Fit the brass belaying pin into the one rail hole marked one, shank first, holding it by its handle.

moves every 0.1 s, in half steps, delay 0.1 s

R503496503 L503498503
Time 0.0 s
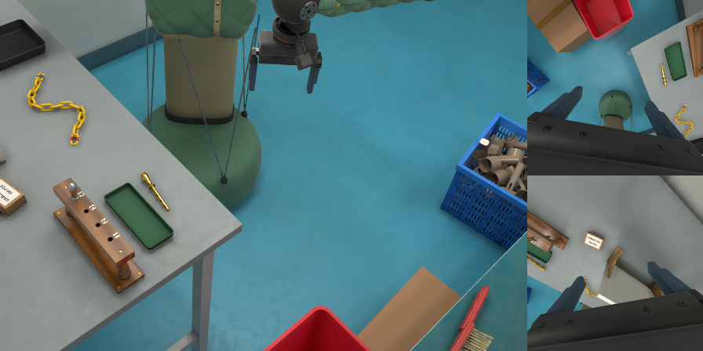C551 R355712457500600500400500496110e302686569 L533702468500600500400500496110e634664543

L493504504
L476512504500504500500
L456522504500512498500
L436534507500524498500
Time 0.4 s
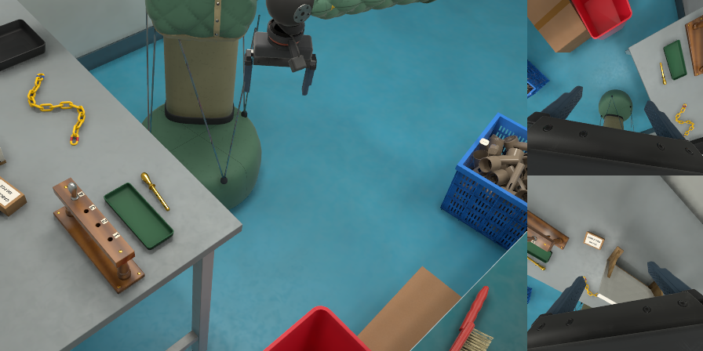C551 R355712457500600500400500496110e302686569 L529704469500600500400500498110e633664542

L436536507501532498500e451510452
R502496501 L446532507501536498500e455508457
L456526506501538498500
L463524507501538496500
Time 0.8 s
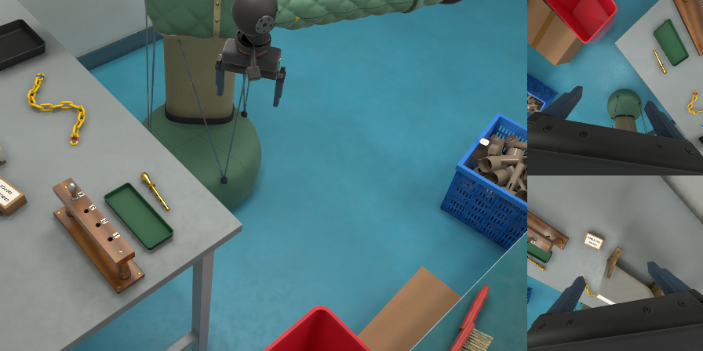C551 R355712457500600500400500496110e302686569 L516712470503600501403503523110e624665534

L462526505501538496500
L462524505501536498500
L460526505501538498500
L462526505501536496496e459514467
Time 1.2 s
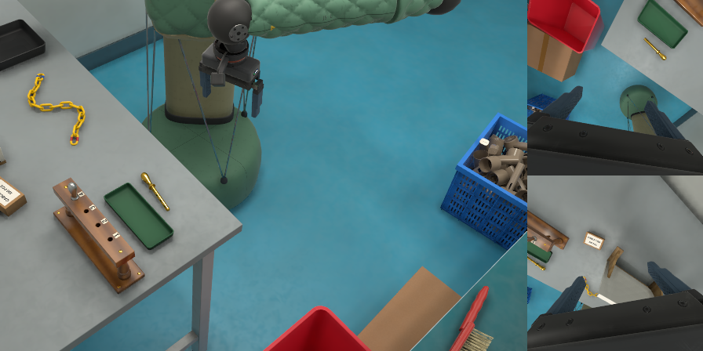C551 R355712457500600500400500496110e302686569 L507718470506600501414505550110e618668527

L462528505501536496500e460512469
L464528505501538498490e460516469
L465526507501538498500
L463528507501538498492
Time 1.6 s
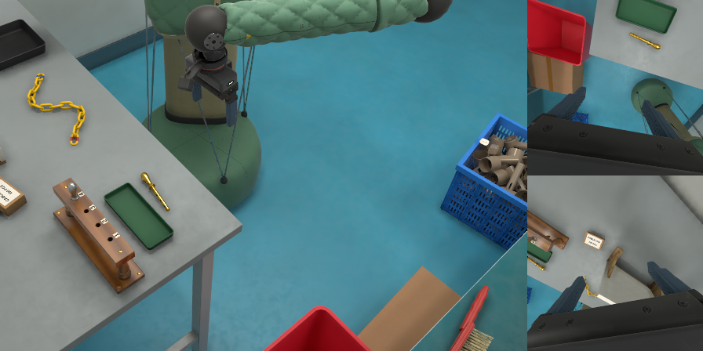C551 R355712457500600500400500496110e302686569 L498725471509600500432507573099e610670522

L464528505499536496500
L464530505499536496493
L464530505501536498500
L464530505501538498493e459520473
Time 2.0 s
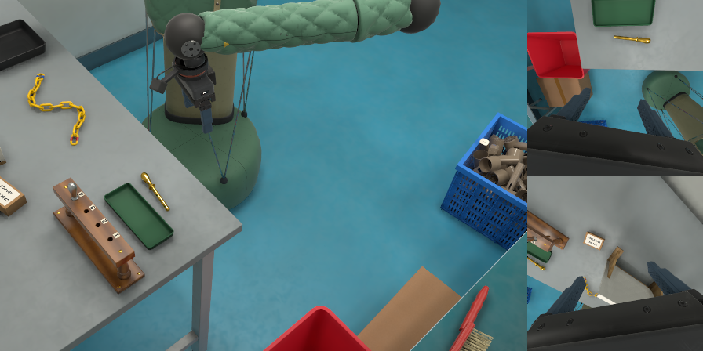C551 R355712457500600500400500496110e302686569 L490732471512599497455508589084e603673516

L466532504501538496500
L466530504501538496492
L468530504501536498500
L468530504501538498493
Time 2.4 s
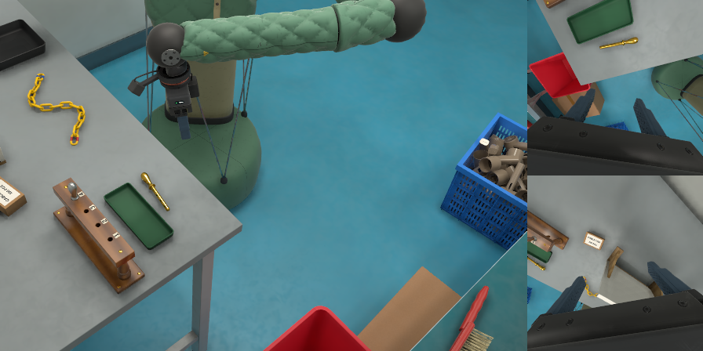C551 R355712457500600500400500496110e302686569 L481739472514599495483507598069e596677512

L470532503501538496500e460520479
L470530503501538496493
L472530503501536498500
L472532505500536498492
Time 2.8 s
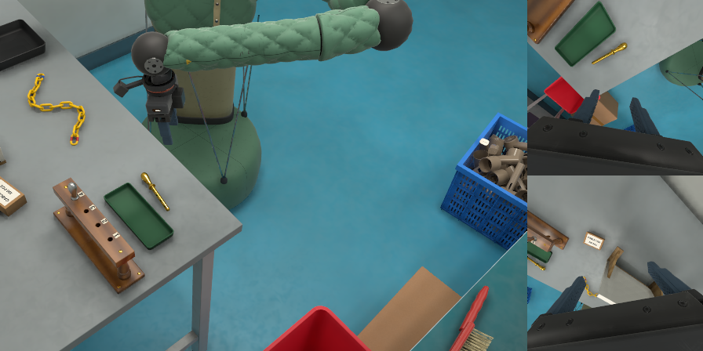C551 R355712457500600500400500496110e302686569 L474747472515599492512506599055e589680508

L474532504500536498500
L476530502501536496497
L476532502501538496500e463520484
L478530501501538498500e470520487
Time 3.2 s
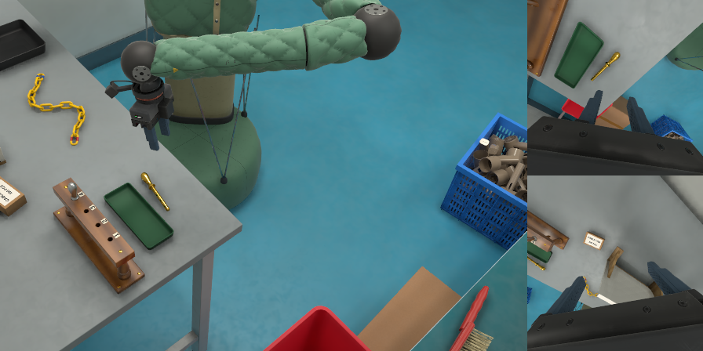C551 R355712457500600500400500496110e302686569 L468755472515598489539504592044e584685505

L478530503501538498500e470524487
L480532503501536496500e470526487
L482536502501536496500e474528488
L480540503501536498500e474530488
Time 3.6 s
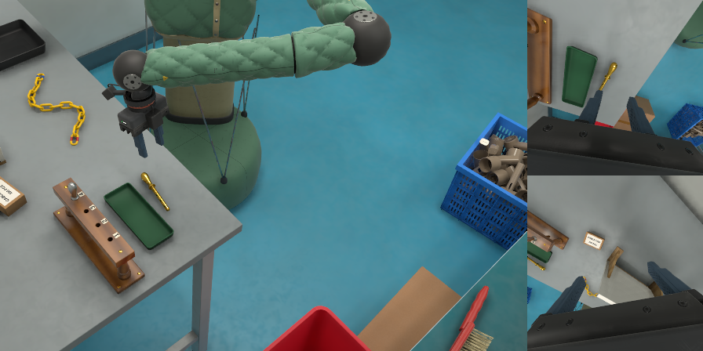C551 R355712457500600500400500496110e302686569 L463762472514598486564501577044e579688503

L480548501500534498500e474534488
L484554500500528498500e474540488
L490550500500518500500e481540490
L496538501e482532492
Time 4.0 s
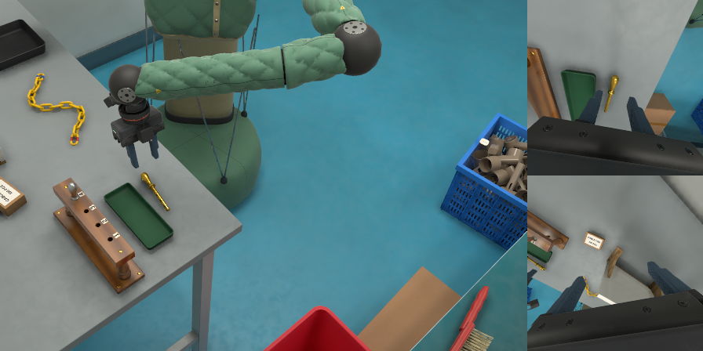C551 R355712457500600500400500496110e302686569 L459774472513598484580500560044e575694501

L500518502
hold
L502498501
hold
hold
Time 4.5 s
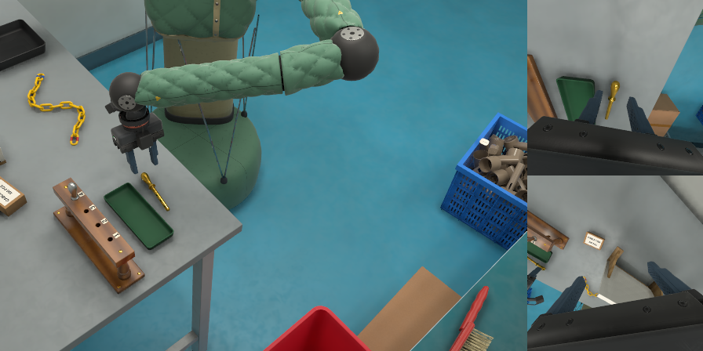C551 R355712457500600500400500496110e302686569 L458778472512598483581500558044e574697500

hold
hold
L503496503
L503494505
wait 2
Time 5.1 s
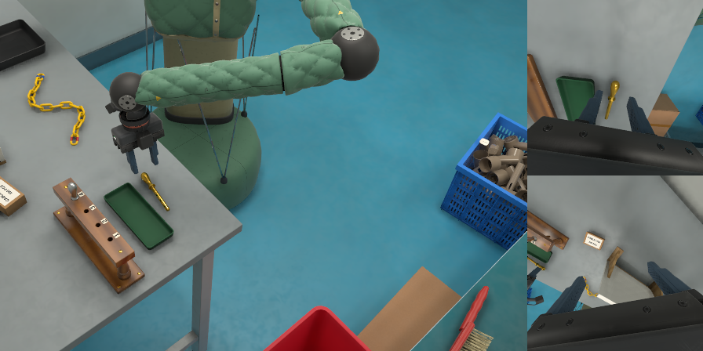C551 R355712457500600500400500496110e302686569 L459778472512598483581500559044e574697500

L502500501
L502508500
L503518497
L503528497
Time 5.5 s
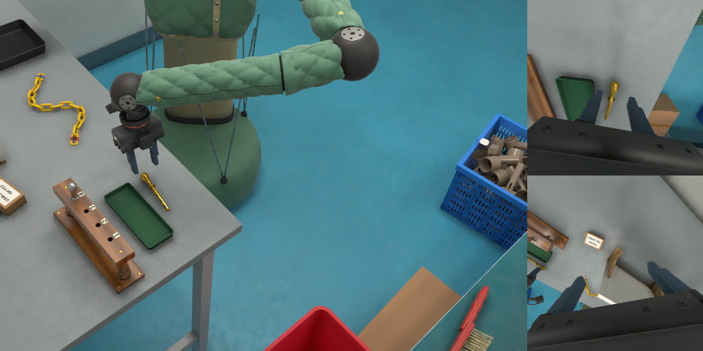C551 R355712457500600500400500496110e302686569 L459779472512598483581500559044e574697500

L503534497
L502530500
L500522502
L500512502
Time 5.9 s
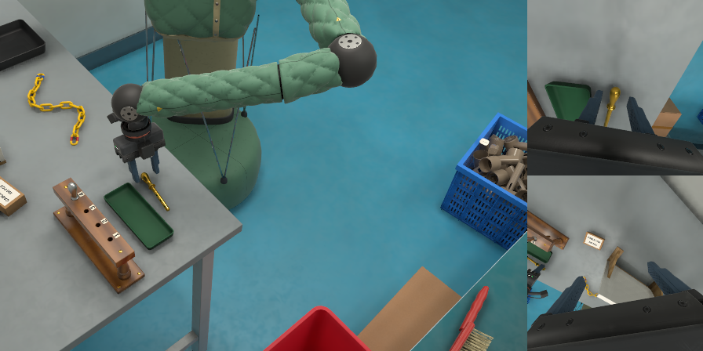C551 R355712457500600500400500496110e302686569 L459786471512598483581500559044e574702500

L502506501
hold
hold
L500498502500502498460
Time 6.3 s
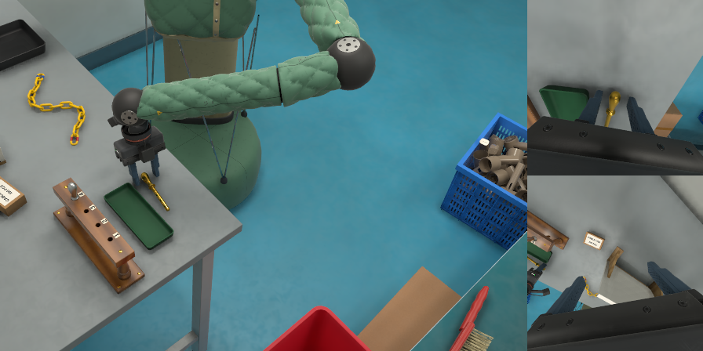C551 R355712457500600500400500496110e302686569 L459788471512598483581500559044e574703500

L500498502500502498460
L500496502500500500460
L502496501
L502496501500500500477
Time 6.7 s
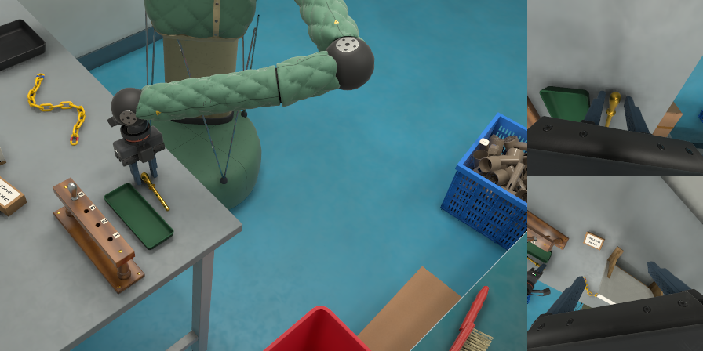C551 R355712457500600500400500496110e302686569 L459789471513598483582499558023e573703500

hold
hold
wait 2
L502484501e489494498
L502470501
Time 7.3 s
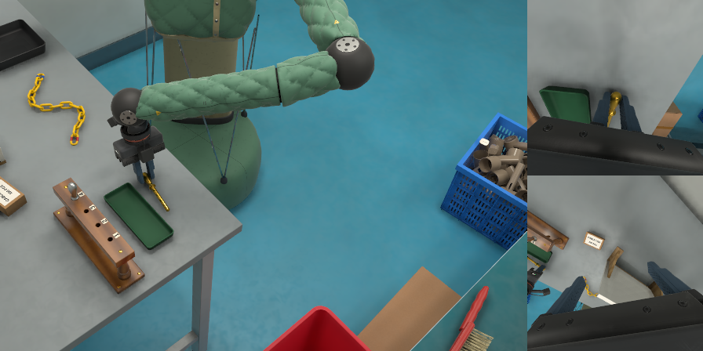C551 R355712457500600500400500496110e302686569 L459788471513598483582499558018e573703500

L500448500
L501430496500498502500
L500414490506498509500
L497412486514496515500e515490504
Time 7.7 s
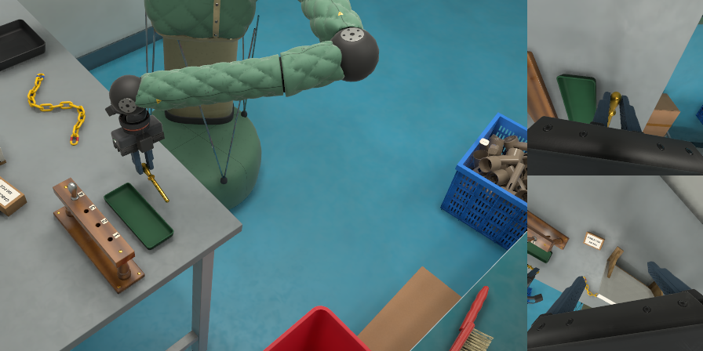C551 R355712457500600500400500496110e302686569 L459776470511598484581500559018e574697500

L495416481519494520500e517500504
L494426477522494523500e519512504
L494438475523494525500e513522501
L493440473525492525500
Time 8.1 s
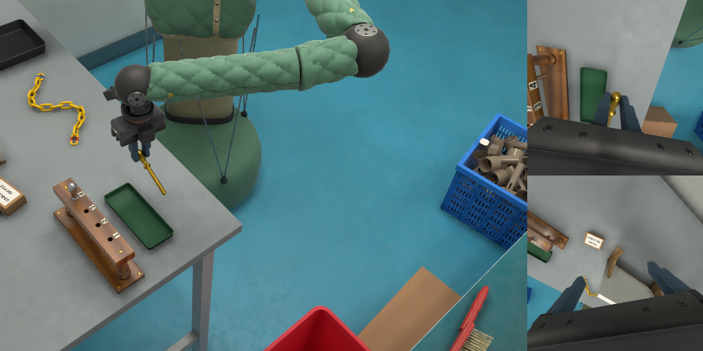C551 R355712457500600500400500496110e302686569 L457759465496600500578504562018e580696502

L493446471525492525500
L492450469523494525500
L494456468520494524500
L495460470519494520500
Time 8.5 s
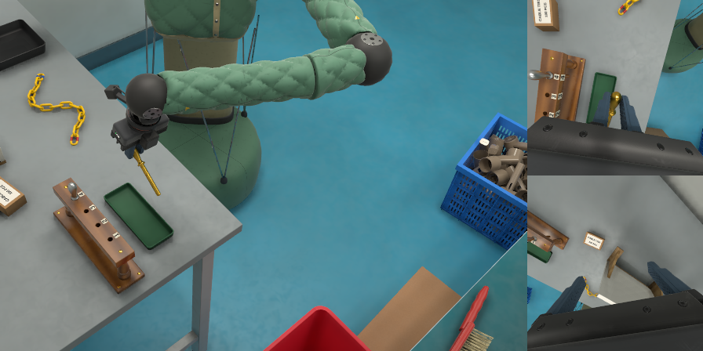C551 R355712457500600500400500496110e302686569 L455748458477596517574506567018e583701502

L495466472514496515500
L497474478506498509500e475510492
L500484490503498503500e480500495
L501492498
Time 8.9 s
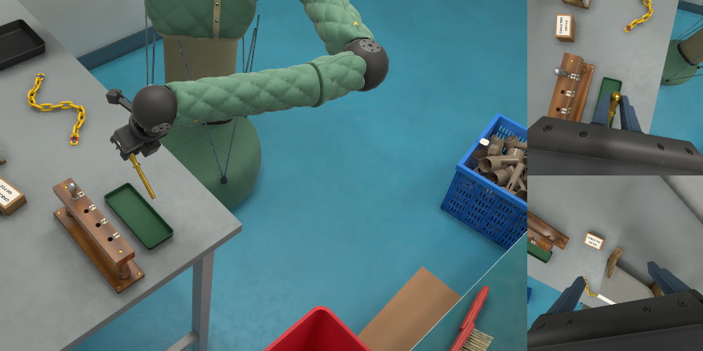C551 R355712457500600500400500496110e302686569 L454742452467591525571507570018e582705502

hold
hold
L500492492501500504500
L499486480506498507500
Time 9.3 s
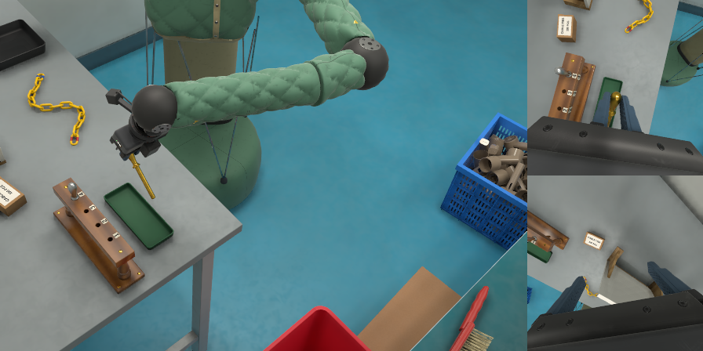C551 R355712457500600500400500496110e302687569 L454742451467591525571507570018e582704502

L497482470513496513500
L495478464517494521500
L495478460520494524500
L494476458523492525500e462538489
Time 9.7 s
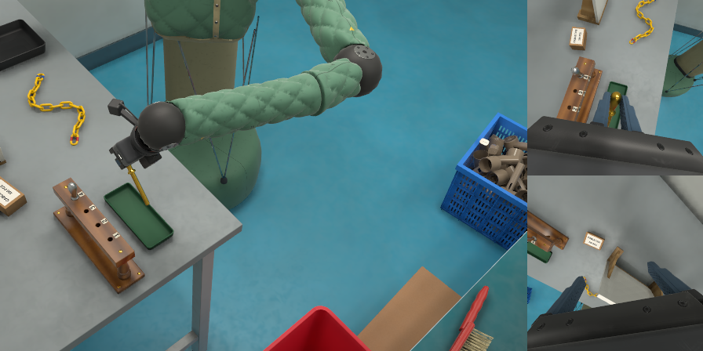C551 R355712457500600500400500496110e302687569 L453739444456583533568507573018e579709501

L493476454523492525500
L495474452522492523500
L494476448523492525500
L492476449523492525500
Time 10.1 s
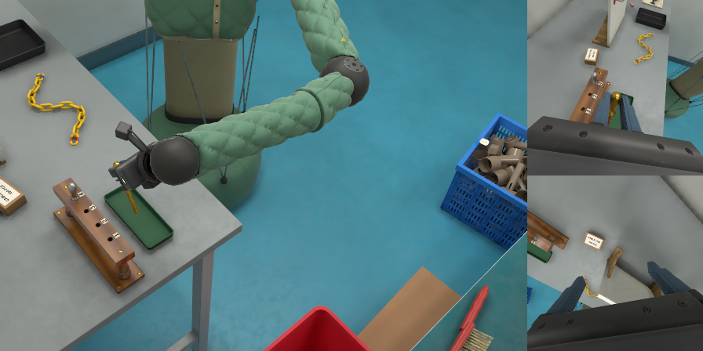C551 R355712457500600500400500496110e302687569 L451734432439566544562506578018e573716499

L494480450522494523500e430528490
L495480452523494525500e425520489
L495480454523492525500
L496486458522492523500
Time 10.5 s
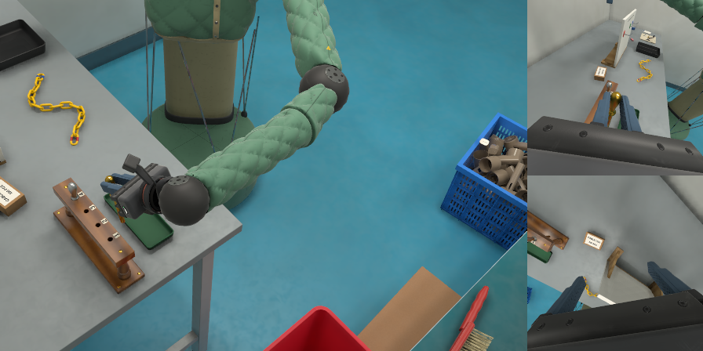C551 R355712457500600500400500496110e302687569 L450730420426545550558503582018e563722498

L497492462519494520500
L496496466514494517500
L498502474509496510500
L501506485
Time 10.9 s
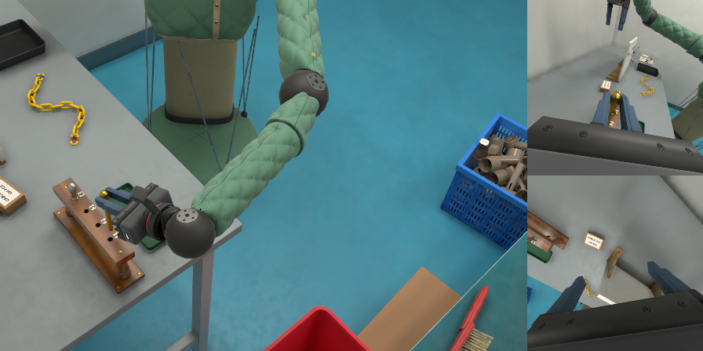C551 R355712457500600500400500496110e302687569 L448729411419527552554500584018e552727497

L501500496
hold
L503496505
hold
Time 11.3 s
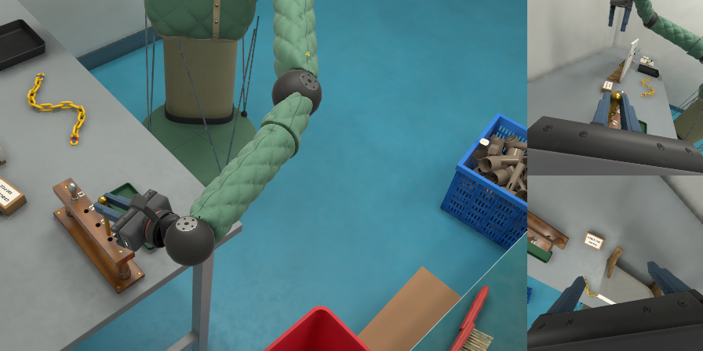C551 R355712457500600500400500496110e302687569 L448730410418527551553500585018e547726497

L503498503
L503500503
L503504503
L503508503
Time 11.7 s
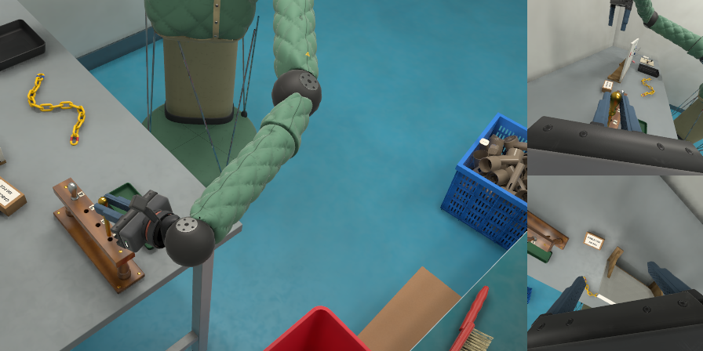C551 R355712457500600500400500496110e302687569 L448731409419527551553500585018e547727497

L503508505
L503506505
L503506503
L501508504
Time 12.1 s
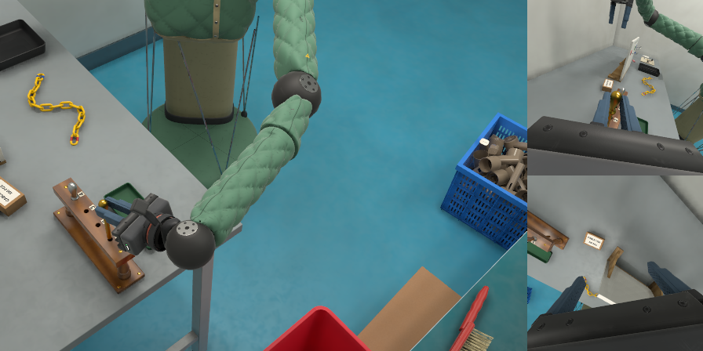C551 R355712457500600500400500496110e302687569 L449733409418527551553500585018e547728497

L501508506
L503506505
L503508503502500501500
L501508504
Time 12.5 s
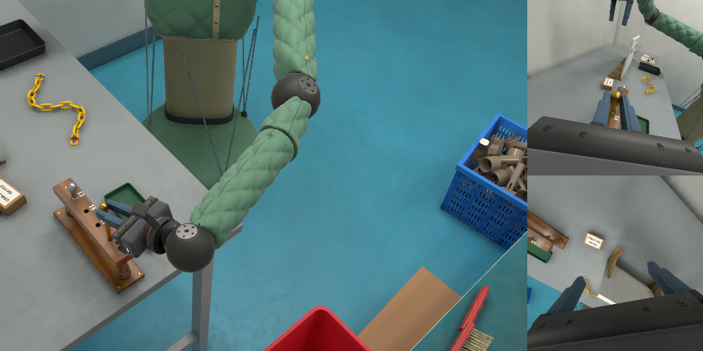C551 R355712457500600500400500496110e302687569 L449736409418526552553500585018e547729497

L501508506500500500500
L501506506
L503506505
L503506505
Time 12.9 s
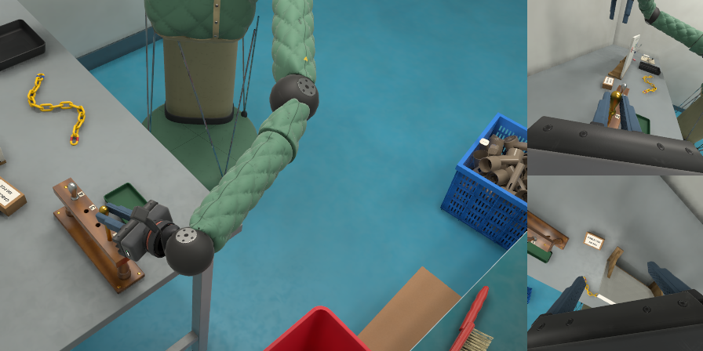C551 R355712457500600500400500496110e302687569 L448738409419526552553499585018e547731497

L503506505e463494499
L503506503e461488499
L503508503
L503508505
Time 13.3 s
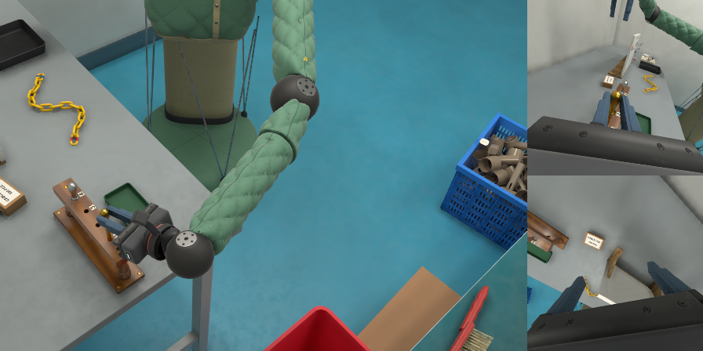C551 R355712457500600500400500496110e302687569 L448741409418526552553499585018e547731497

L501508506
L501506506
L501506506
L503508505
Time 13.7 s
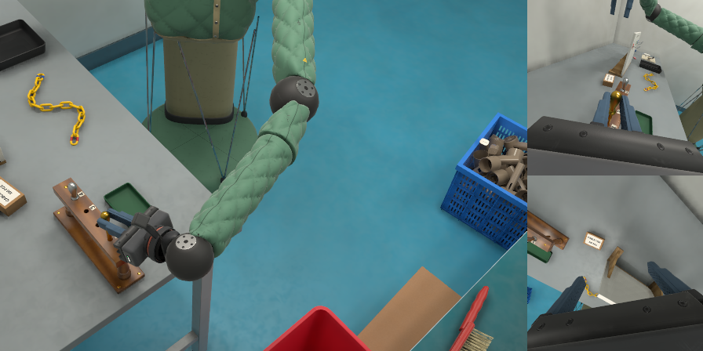C551 R355712457500600500400500496110e302687569 L448743409418526552553499585018e547732497

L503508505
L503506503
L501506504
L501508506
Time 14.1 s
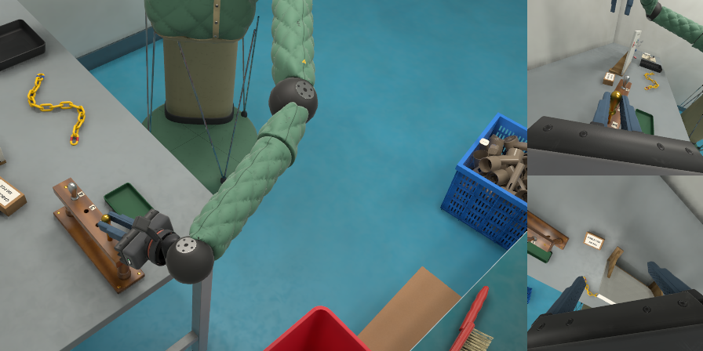C551 R355712457500600500400500496110e302687569 L448746409419526552553499585018e546734497

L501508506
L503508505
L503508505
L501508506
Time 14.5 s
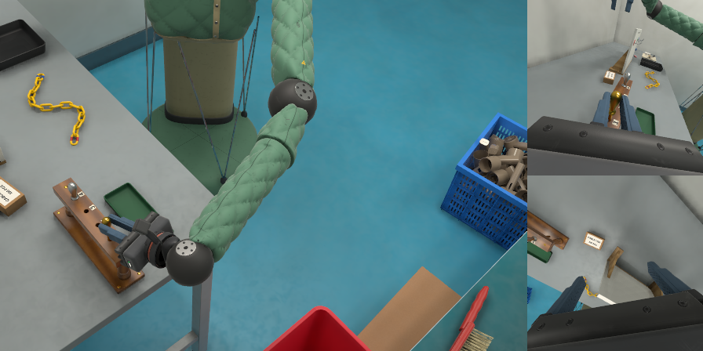C551 R355712457500600500400500496110e302687569 L448748409418526552553499585018e546735498

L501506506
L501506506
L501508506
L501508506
